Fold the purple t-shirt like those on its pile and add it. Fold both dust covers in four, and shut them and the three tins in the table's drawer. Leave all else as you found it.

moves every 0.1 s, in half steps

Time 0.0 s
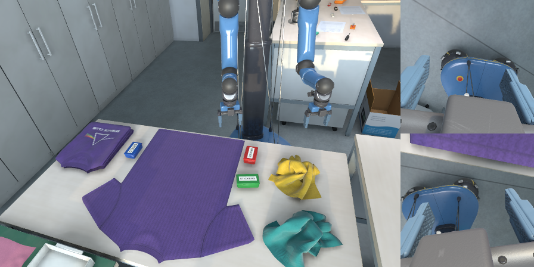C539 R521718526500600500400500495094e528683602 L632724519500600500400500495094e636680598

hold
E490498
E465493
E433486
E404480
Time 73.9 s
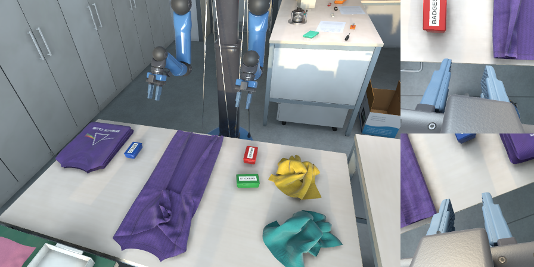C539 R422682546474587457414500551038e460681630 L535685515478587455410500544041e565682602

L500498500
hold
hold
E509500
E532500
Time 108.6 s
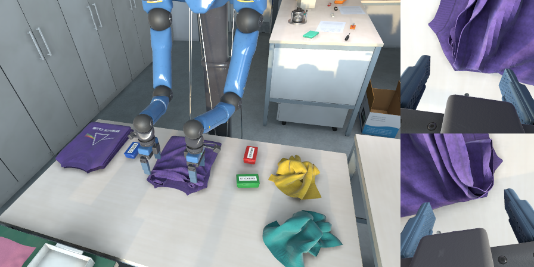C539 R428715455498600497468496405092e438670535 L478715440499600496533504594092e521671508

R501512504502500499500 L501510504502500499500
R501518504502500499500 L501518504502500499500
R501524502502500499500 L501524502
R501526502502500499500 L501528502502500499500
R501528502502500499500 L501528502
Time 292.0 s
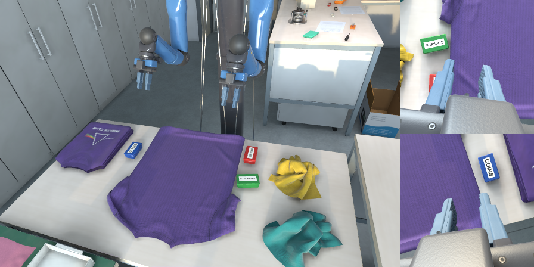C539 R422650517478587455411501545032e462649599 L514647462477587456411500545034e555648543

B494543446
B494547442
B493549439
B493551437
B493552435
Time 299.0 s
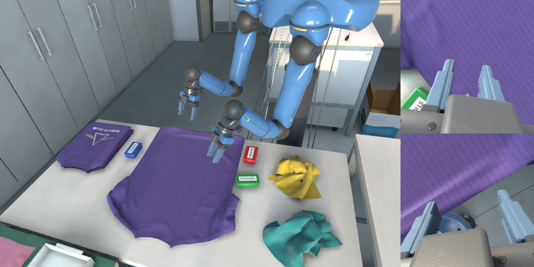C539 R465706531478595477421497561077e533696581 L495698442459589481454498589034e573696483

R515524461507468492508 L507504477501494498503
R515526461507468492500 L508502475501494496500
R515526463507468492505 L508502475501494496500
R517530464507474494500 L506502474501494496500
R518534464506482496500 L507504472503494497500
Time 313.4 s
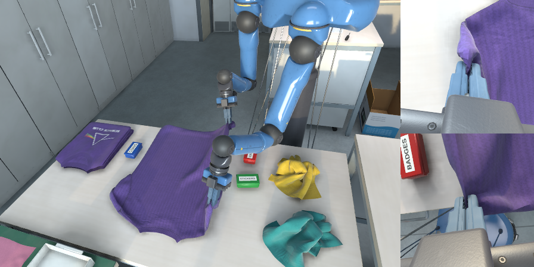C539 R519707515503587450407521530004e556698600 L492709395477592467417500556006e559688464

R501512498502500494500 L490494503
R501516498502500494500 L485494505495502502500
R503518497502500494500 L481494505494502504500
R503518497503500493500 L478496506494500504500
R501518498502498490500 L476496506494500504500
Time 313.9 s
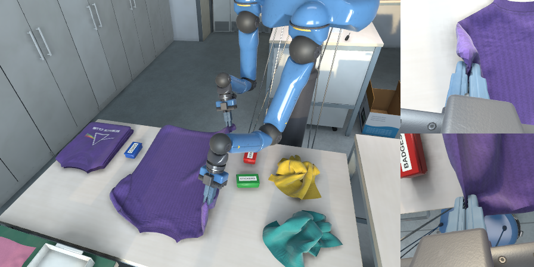C539 R519712514508588452408525531004e556698599 L487707396474589463418500558006e558688465

R496520500501498487500 L471498508494502504500
R493518502501498487500 L468500511494504504500
R483516504500500485500 L463504511493504506500
R474514505498500482500 L461506512493504506500
R472514506498498482500 L459508512493504506500
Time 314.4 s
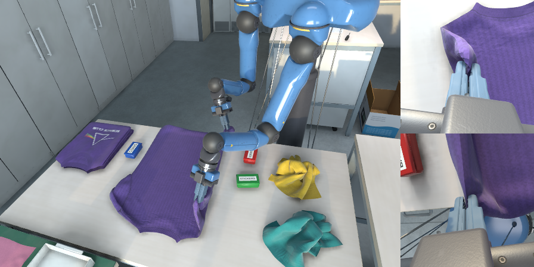C539 R516717515521585453412538530004e554698595 L478708399469586459420500560006e556688467

R472514506498498484500 L458510514493506506500
R473514509498498484500 L460516514491504505500
R473512509498498484500 L463520513491504505500
R475510509500498485500 L465524512493504506500
R477510508500500485500 L465526512493504506500
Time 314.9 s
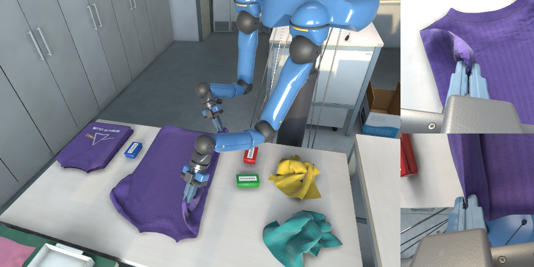C539 R508720517535580451419552527004e548698591 L467713403463581454423500563006e554688470

R480514507497500486500 L468526511493502506500
R481516505496500488500 L472526511494502504500
R483516506496500488500 L477528510496502505500
R484514507497500490500 L478526506496502505500
R485514505497500492500 L481526505496500505500
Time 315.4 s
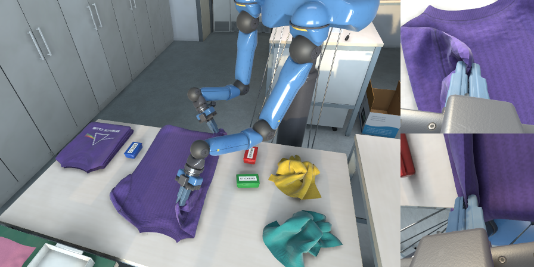C539 R503724518544574449426562525004e544698588 L459721405459577451424500565006e553688472

R488514504497500492500 L483524506496500505500
R492512503498500493500 L487520506497502503500
R492510503498500493500 L490516505497502503500
L495510502
hold
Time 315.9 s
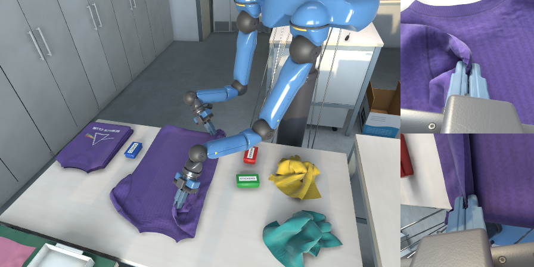C539 R500728519549570448430567524004e541698587 L456726406456574449424500565006e552688473

hold
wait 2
R500500500500500500510
R498500499500500500504 L497500501
R497500501500500500509 L496500500501498498508
R495500502 L493500502
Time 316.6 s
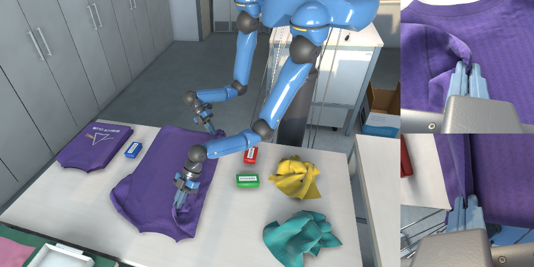C539 R500728519549570448430567524004e541698587 L455726406457575449424500565006e552687473

R490502503500500500516 L490502503500500500516
R488500504 L490504505
R485502505500500500503 L485502505498500499516
R481504505501500503500 L480500507
R476504508 L475500509499500502500
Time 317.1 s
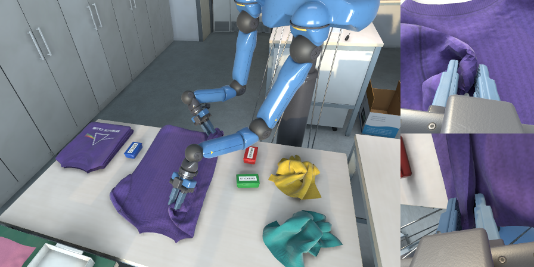C539 R496727520549570448429567524022e538697586 L452726408457574449424501565025e549686472

R470504510502500505500 L470500510
R465504512503500508500 L468500511497500501500
R461500512503500510500 L462494515497502503500
R460496514502502512504 L460490519499502502503
R459488516503502514500 L473480524501502498500
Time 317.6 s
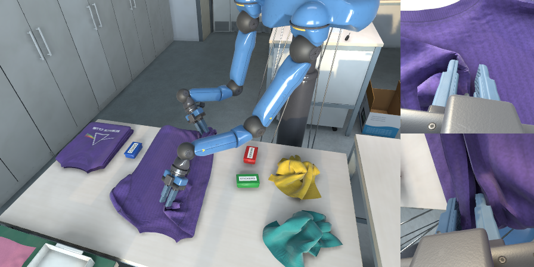C539 R487727523543574449425561525022e534697585 L442725411455573448424500565025e542682473

R456478519503502519506 L494468532503502497504
R458466524503502525500 L513446544506502496500
R460454530502504527500 L528430548507502494500
R464452531502506527500 L538430545507502492500
R464458531502506527503 L543438538509504493503
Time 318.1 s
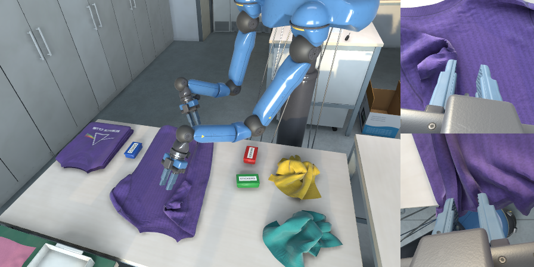C539 R475717531524583450414542529028e532696586 L446711423458577452426501567029e544684476

R466466532504510523500 L549450528507504492500
R469468531506514517500 L555458519505504493500
R471470529507516516500 L562462516504504495500
R473472530507516516500 L569464516506504496500
R475472531507516516500 L576468515504504495500
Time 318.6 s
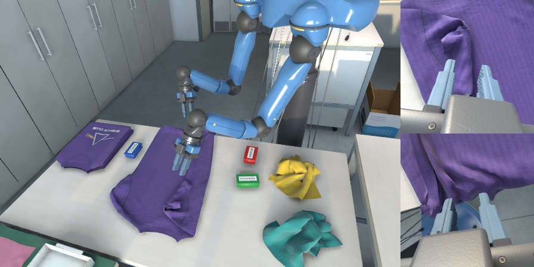C539 R467708539502588453413524542031e532696587 L462698429460582459429500570032e551688478

R475474531505514515503 L580472514504504495503
R477478530505514515500 L583476513504504495500
R480482529505514515500 L584478512504504495500
R481484527504512512500 L582484511504504495500
R483486526504512512500 L581488508504502495504
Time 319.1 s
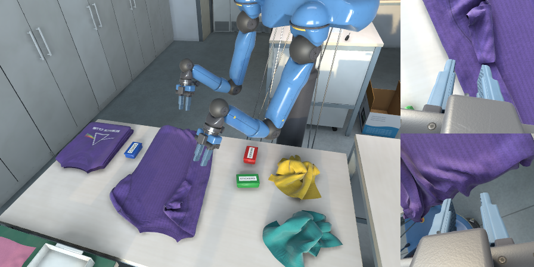C539 R460703548484589458417511554034e533697588 L484692433461584463432500573032e563693480

R487488523504512512500 L579490507504502495500
R487490521505510510500 L575492506501502496500
R490492520503508510500 L567496505501502496500
R492494516503506508500 L554498504503502497500
L532498502
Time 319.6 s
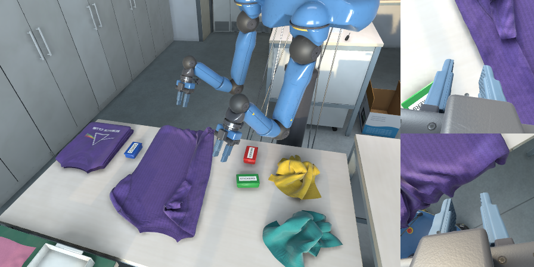C539 R457700553472588463421501562034e535697589 L503690435462586466433500575036e573696483

R499500502 L511500500
R500500500500502500500
hold
L500500500
hold
hold
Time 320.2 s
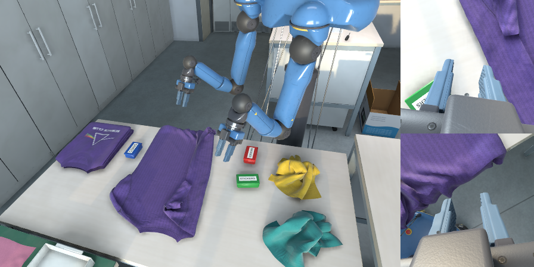C539 R457700553471588463422500563034e535697589 L504690435463587467433500575036e574696483

R515508489500494500500 L483510495501496498500
R533516476503490499500 L461522489503492497500
R546520465503486499500 L448530486503488497500
R555524459503484497500 L440536483503486497500
R561528455505484498500 L433540480506486496500
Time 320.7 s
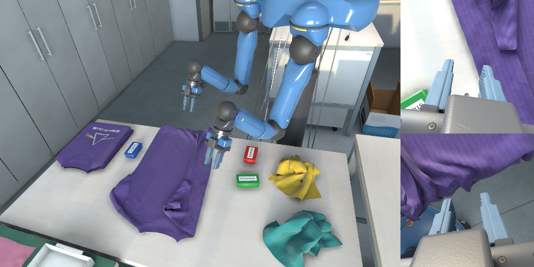C539 R468705545476590463415500553034e542698590 L491698431469589466426500568036e567695481

R564528452505482498500 L426540480506484496500
R567530451503480497500 L425542479506484496500
R566530453503480497500 L426542480506484496500
R563528456503482497500 L430540481505484498500
R557524458503484497500 L436536483503486497500
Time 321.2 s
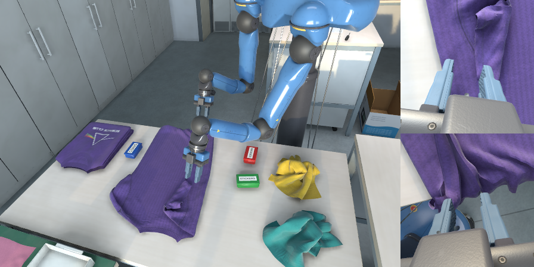C539 R486713532485592464407499538034e552699593 L471709426478592467417500555036e552688475

R548520465503486497500 L446530485503488497500
R539516472503488499500 L457524489503492499500
R523510485 L476512495502496501500
hold
L500498500
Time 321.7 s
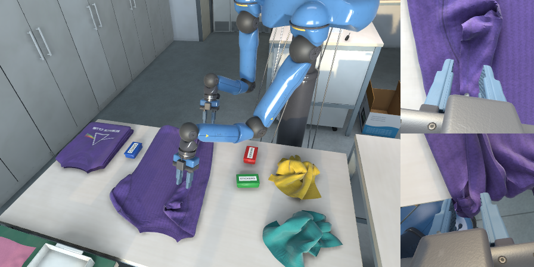C539 R493716527488593464405500531034e554698595 L464714424481593468414500551036e545683473

L500500500500500500500
L500500500
R499500497501500498496 L501500498
R500500485503500497500 L497504492500498500500
R500502472505500498488 L493508484502496501500
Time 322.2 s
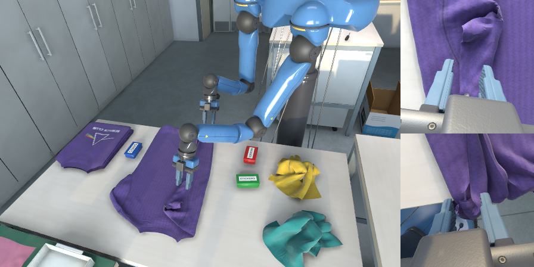C539 R493716525489593466405500531034e552699594 L463714422482593468413500550036e544683472

R499506463510500497500 L492512477503494499500
R499508459512500496479 L490516477503494499500
R499510459510500495500 L490518477503492499500
R499512463512500496494 L490518477503492499500
R498514471512500496500 L494520483503492499500
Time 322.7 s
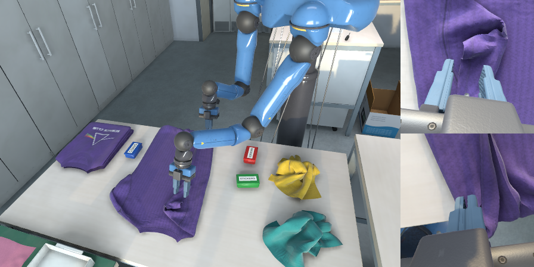C539 R492720514492597476405500531003e544698584 L460719416485594469410500544036e540679469

R500516478512500496500 L494520487502492501500
R501520486510500495500 L497522492
R499522491508500497495 L498522495
R500522494505500498500 L497520497
R501520496505500498500 L497518497
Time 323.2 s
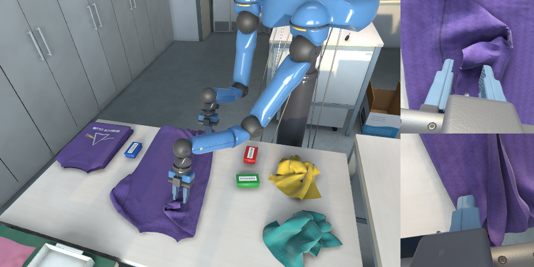C539 R492725511495599484405501532000e541697579 L459725414486594469409500541036e539678467

R501518498 L501516498
R500516500503500499500 L500512500
R500510500 L500508500
R500502500
L500498500
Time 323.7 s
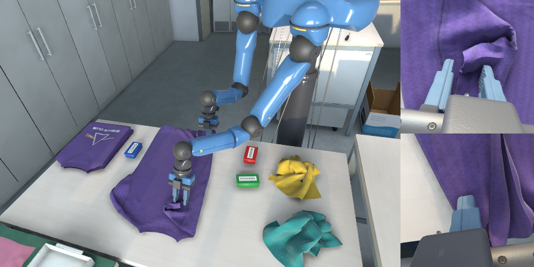C539 R492728511496599486405501532000e540697579 L459728414486594469409500541036e539678467

hold
hold
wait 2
R500502500
R500504500
R500504500
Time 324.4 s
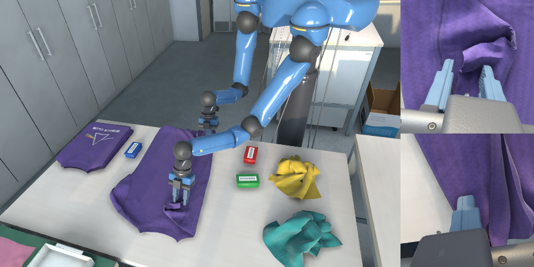C539 R492729511496599486405501532000e540697579 L459728414486594469409500541036e539678467

R500504500
R500504500
R500504500
R500504500
R500504500
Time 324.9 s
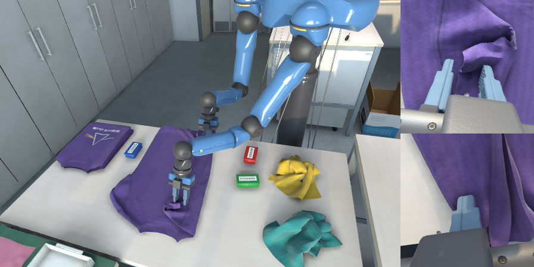C539 R492730511496599486405501532000e541697579 L459728414486594469409500541036e539678467

R504504500
R508504497
R513504494
R515504495
R517506494
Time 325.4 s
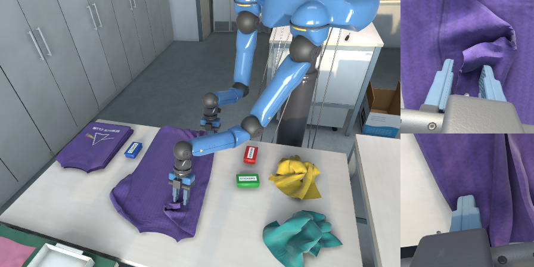C539 R495731510496599486405501532000e542697580 L459728414486594469409500541036e539678467

R520506493
R520504493
R522504494
R522504494
R522504494
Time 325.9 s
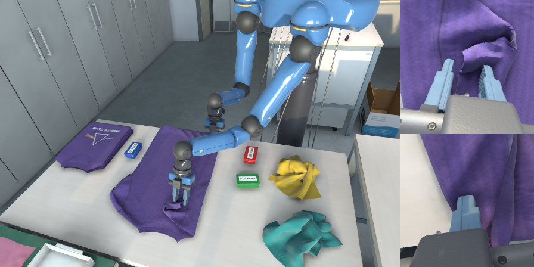C539 R500731508496599486405500532000e543697580 L459728414486594469409500541036e539678467

R520504493
R519506495
R517506496
R515504495
R510506497
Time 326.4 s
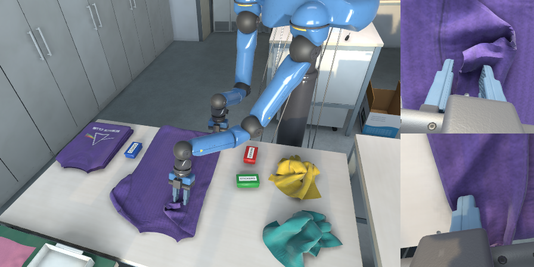C539 R504731506496599486405500532000e544697580 L459728414486594469409500541036e539678467

hold
R504504500
hold
hold
hold
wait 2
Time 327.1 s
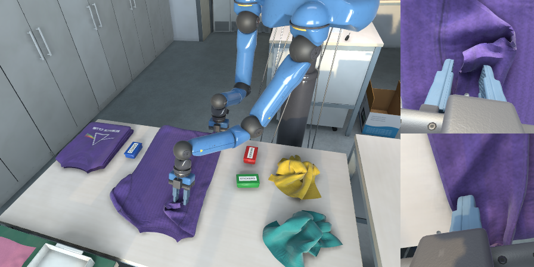C539 R505731506496599486405500532000e544697581 L459728414486594469409500541036e539678467

R502492501500500500510 L498500495500500500497
R501480503497500501508 L497502492501500498492
R501474503495500502500 L496502494
R500474506495500502506 L494502498500500500490
R497474512493500502500 L494500500
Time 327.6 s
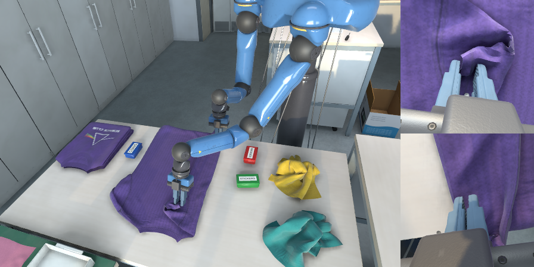C539 R505725507494598483405500532006e545698581 L458728412486594469409500541020e538677466

R495472517490500503513 L493498502498500499490
R492472525490500505500 L490498503498500499490
R492474531490500505506 L490500503500500500496
R490478537488500504500 L492500503
R491482539488500504505 L494500504500500500495
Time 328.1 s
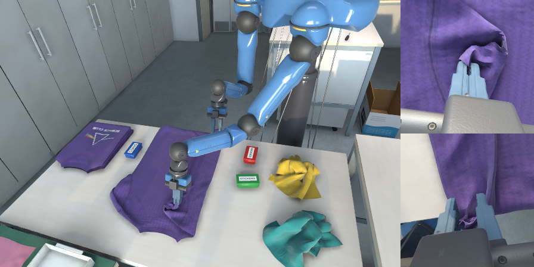C539 R502718516491596472405500532030e548698589 L456728413487594469409501541003e536675466

R492488538490500505500
R491492533492500503500 L497500501
R491496533493500502500
R492500531493500502504
R492500531495500502500
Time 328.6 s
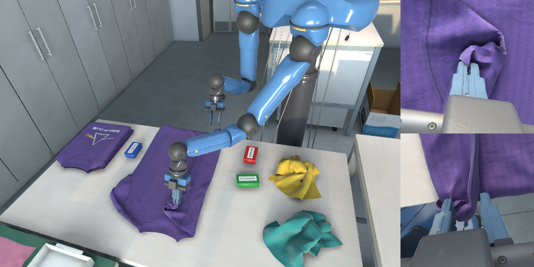C539 R500717525489593465405501531034e555698597 L455728413487594469409501541003e535675466

R494500532497500503500
R494500532495500502500
R493500529
R495500517497500501500
R499500504499502502503
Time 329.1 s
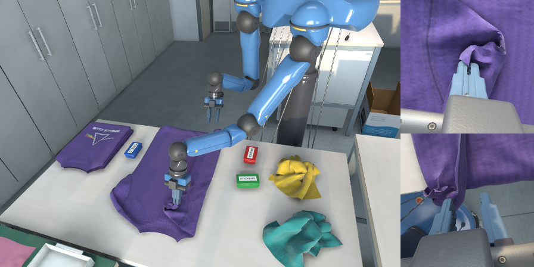C539 R499717532488591462405500531034e561698601 L455728413487594469409501541003e535675466

hold
R500500500500500500500
hold
hold
hold
R504500484503500499493 L500494500499502502500
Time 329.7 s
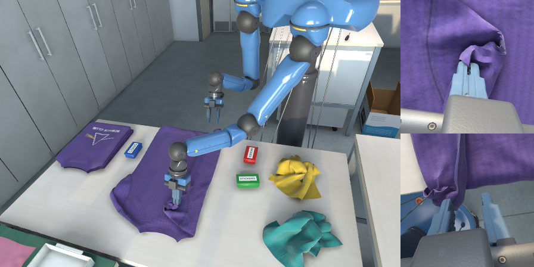C539 R499717532487591462405500532037e561698601 L455728413487594469409501541003e535675466

R507502471505500498484 L500488500
R508506462508500497500 L498488499497502501500
R509508461510500497481 L497488501495504502500
R508510462510500497500 L497486503495504502500
R510512465510500495489 L494484504497504503500
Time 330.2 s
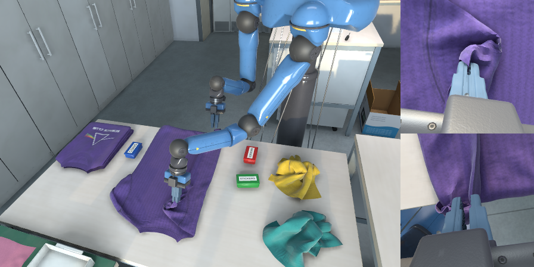C539 R501719522489594469405500532011e553698595 L454725414484593466410500544003e536676467

R509516471510500495500 L492484503497504503500
R506520479510500495500 L492486503495504502500
R506528485510500497500 L489486506492506503500
R504532489508500497500 L484486509491508505500
R503528497505500498500 L477488508491508505500
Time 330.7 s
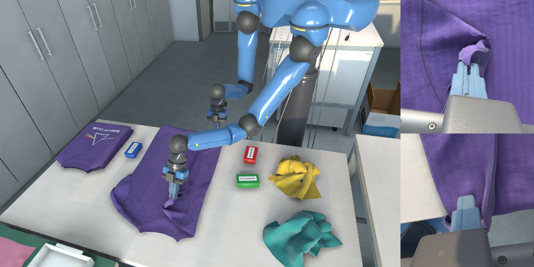C539 R503726516493597478405500532000e549698590 L451721415479590462413500549003e537677469

R502520505505500498500 L474490511491508505500
R500512522 L471492512491508505500
R497504535 L472496511491508505500
R495502545 L474500511491508507500
R494502547499498502500 L476504512491508507500
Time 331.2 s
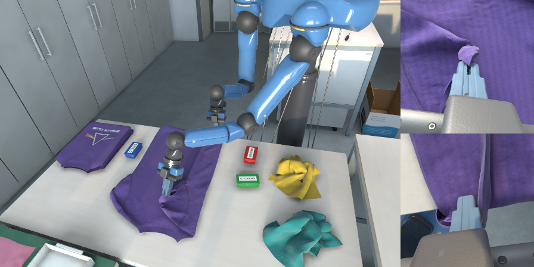C539 R502729523494598480405501532000e552699594 L444720418471585457416500555003e535677472

R489506545497500501500 L476510512491508507500
R483508543497500501500 L477514510491508505500
R481508544497500503500 L479514509493506506500
R479506543495500502500 L481512510493504506500
R477500547495500502500 L486514509494504504500
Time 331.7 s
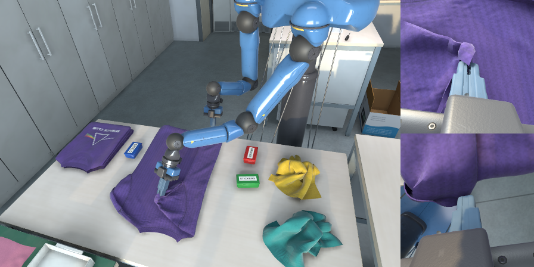C539 R498731534493597477405500532000e559698600 L438723421464581453420500560003e535677474

R477492547492500503500 L486516509494504504500
R482488536490500505500 L487512506496504505500
R487484523490500505500 L490508503497504503500
R493478508490500503500 L496504500497502503500
R494472498490500505500
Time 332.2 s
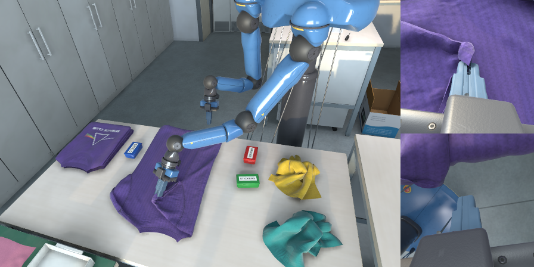C539 R493727544490594468405501531000e565697601 L435726422460577450422500562003e535677475

R496468494490500505500
R498466493490500505500 L500500500
R498466493490500503500
R501470492491500501500
R500482494
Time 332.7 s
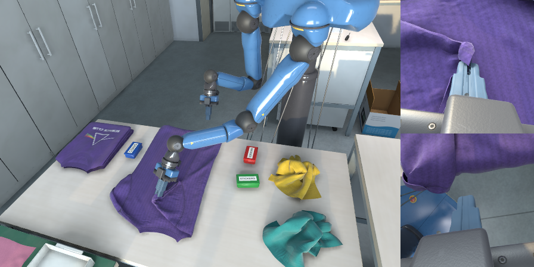C539 R493718542487590459405500531000e565697600 L435726422460577450422500562003e535677475

hold
R500500500
hold
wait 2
L505500498
L509502495
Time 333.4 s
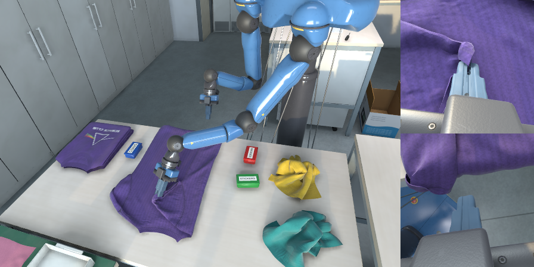C539 R492718542487590458405501531000e565697600 L435726422460577450422500562003e535677475

L510502495
L510500495
L511502494
L510502495498500499510
L507502498498500499504
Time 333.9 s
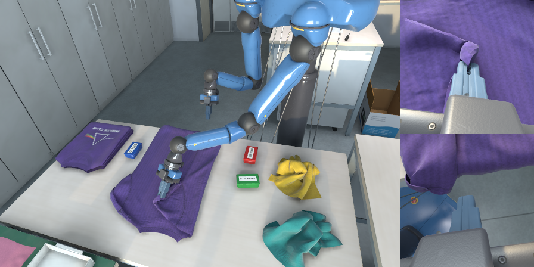C539 R492718542487590458405501531000e565697600 L438727421460576449422500562003e538679475

L503500499501500498509
hold
L500500500
hold
hold
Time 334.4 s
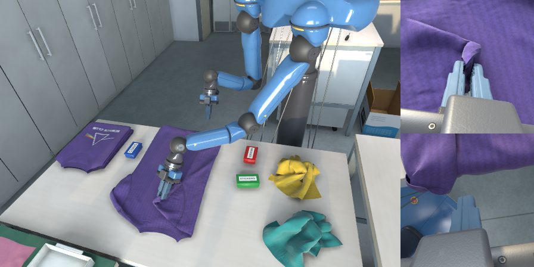C539 R492718542487590458405501531000e565697600 L438727421460577450422500562012e537679475

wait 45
L500500500500500500508
hold
hold
hold
hold
hold
hold
hold
L502498501500500500506
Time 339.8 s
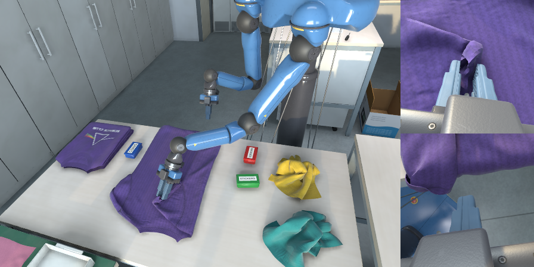C539 R492718542487590458405501531000e565697600 L438727421460577450422500562025e537679475

L499496502
L499494504
L497482507
L498472510500500500503
L507460514502502501500
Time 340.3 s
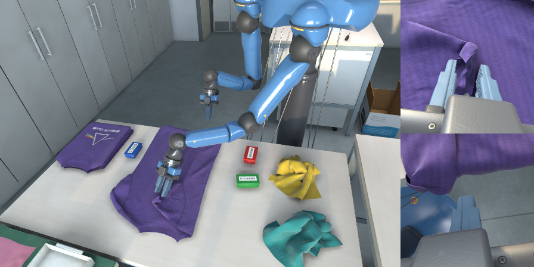C539 R492718542487590458405501531000e565697600 L438722423460577450422500562029e537679476

L526454517503504497500
L550444520504506495500
L573438522504506495500
L585442519503506497500
L587452515506506496503
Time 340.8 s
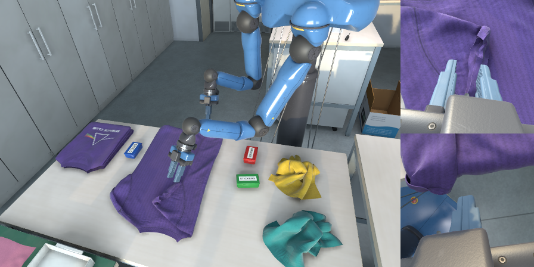C539 R492718542487590458405501531000e565697600 L455707428460580455426500567029e548687478

L582464511504506495500
L577474507503506497500
L573480505503506497500
L572482503501506496500
L572484503501508496500
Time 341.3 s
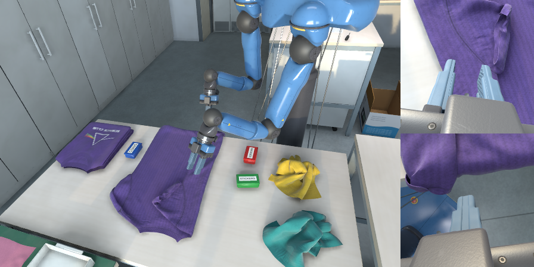C539 R492718542487590458405501531000e565697600 L476700430459582460430500572032e562693480

L569484504503508497500
L568484503503506497500
L566486502501504496503
L564490502501504496500
L564492502503506497500
